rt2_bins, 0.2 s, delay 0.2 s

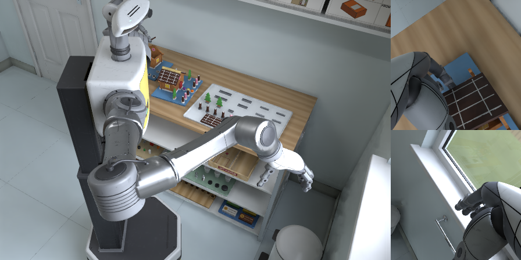R 543 -442 496, 0 0 -100, 100 0 0, 104, tips 9 -10 133, 25 112 135, 7 113 135, -11 113 131. L 36 930 155, 54 -19 -82, 69 -45 57, 49, tips 11 -5 134, 17 -92 135, 7 -49 67, -12 -46 60. Base. Camera 251 -1039 1265, 5 72 -69, 100 -3 4

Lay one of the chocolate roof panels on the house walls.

0 128 128 128 128 128 128 0 128 128 128 128 128 128 128 128 128 128 128 128 127 129 121 128 128 129 172 128 128 128 128 128 128 128 128 128 128 128 128 128 128 128
